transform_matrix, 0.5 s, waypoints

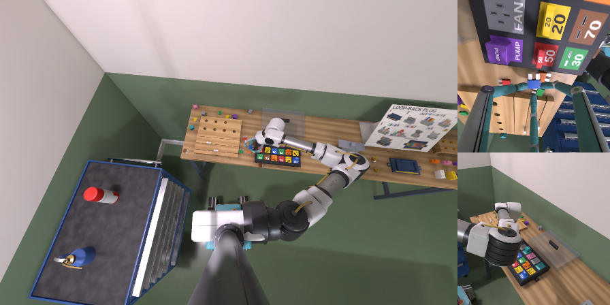R 478 -145 44, 3 38 -93, -87 46 16, 27, tips 0 -21 199, 19 12 200, -13 8 198. Base. Camera 37 -8 1085, 36 0 -93, -1 -100 0
matrix: -0.484 -0.875 0.027 0.478 -0.806 0.457 0.377 -0.145 -0.341 0.161 -0.926 0.044; gripper: 0.027; thumb: 0.000 -0.021 0.199; index: 0.019 0.012 0.200; middle: -0.013 0.008 0.198
base: 0.000 0.000 0.000

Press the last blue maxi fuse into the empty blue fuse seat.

matrix: -0.598 -0.798 0.072 0.451 -0.645 0.533 0.548 -0.161 -0.476 0.281 -0.834 0.049; gripper: 0.012; thumb: 0.000 -0.018 0.199; index: 0.016 0.006 0.198
